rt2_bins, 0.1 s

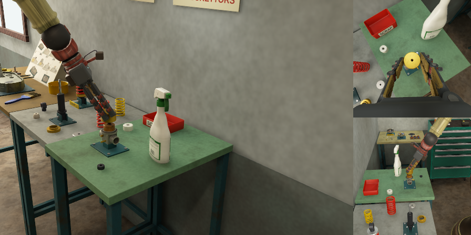R 651 -5 143, 46 -22 -86, -43 -90 -1, 50. Camera 140 -963 539, 61 71 -36, 77 -64 5

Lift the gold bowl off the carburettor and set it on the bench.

0 115 132 132 128 128 132 167
